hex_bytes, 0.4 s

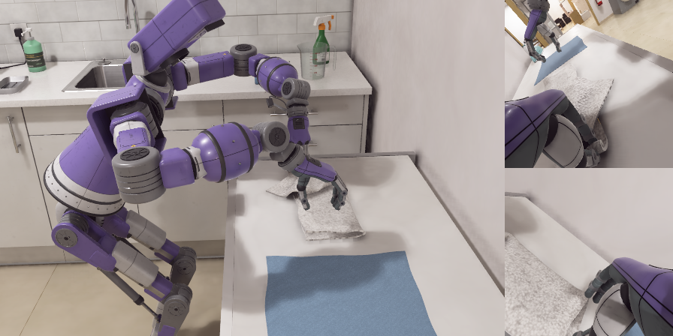R 142 622 1048, 9 100 1, 99 -9 10, 51, tips 15 14 125, 21 80 125, 4 80 125, -12 81 122. L 106 683 1395, 0 100 0, -5 0 100, 1, tips 14 -31 124, 20 -48 125, 4 -47 126, -12 -47 122. Camera 712, -1 45 89, 100 3 0

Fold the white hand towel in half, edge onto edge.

8008008008008008007678008008008008008008008008008008008007FA82C802800800800F167F38EC82E8146F18417F26F982D7F371E81B
